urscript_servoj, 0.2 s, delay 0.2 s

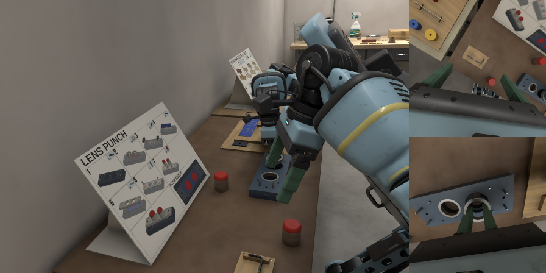R joints 149 49 -96 128 117 -90 98, 371 -182 56, -11 4 -99, -34 -94 0, 23. L joints 157 52 -75 111 107 -110 63, 449 255 246, 34 -1 -94, -1 -100 1, 110. Torso joints 285. Base. Camera 554 757 556, 4 -92 -40, -100 -2 -7
servoj([2.6056, 0.8590, -1.6712, 2.2367, 2.0458, -1.5654, 1.7137]) # right
rq_move(203) # right
servoj([2.7379, 0.9132, -1.3009, 1.9383, 1.8697, -1.9167, 1.0945]) # left
rq_move(0) # left
set_torso([0.285])
set_base([0.000, 0.000, 0.0000])

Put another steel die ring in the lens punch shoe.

servoj([2.5885, 0.8607, -1.6774, 2.2483, 2.0299, -1.5498, 1.7200]) # right
rq_move(198) # right
